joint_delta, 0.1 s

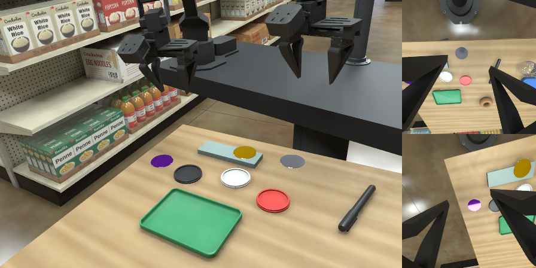R joints 37 36 58 5 88 23, 462 -145 142, -8 4 -100, -24 97 6, 66. L joints 51 20 77 0 86 47, 338 122 183, -3 4 -100, 7 100 4, 66. Camera 909 397 415, -60 -63 -49, -69 72 -8

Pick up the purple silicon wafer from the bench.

R482591385500525442500
